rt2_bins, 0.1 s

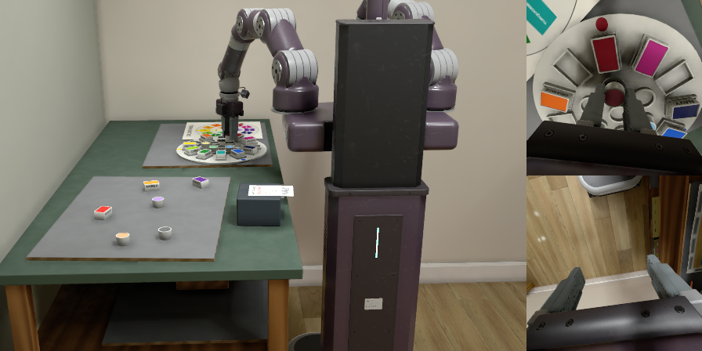R 412 -35 77, 0 0 -100, 0 100 0, 94. L 519 373 56, 1 0 -100, -77 -64 -1, 30. Base. Camera -1643 347 637, 95 -4 -32, -4 -100 0

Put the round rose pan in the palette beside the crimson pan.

0 128 128 128 128 128 128 0 128 129 127 128 128 128 187 128 128 128
